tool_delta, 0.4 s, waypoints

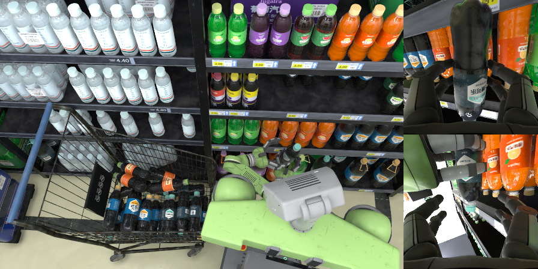R 297 1516 691, 93 20 30, -28 -13 95, 101, tips 18 -59 147, 18 59 147, -18 59 147, -18 -59 147. L 351 1612 719, 37 13 92, -91 -16 39, 56, tips 18 35 146, 18 -37 146, -18 -36 146, -18 35 146. Base. Camera 2432, -5 88 47, 100 5 0

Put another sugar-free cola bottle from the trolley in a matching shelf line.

R499499512500500500485t500511500i500492500m500492500r500508500 L499500500500500500485t500464487i501551478m501550478r501451478 B500500500
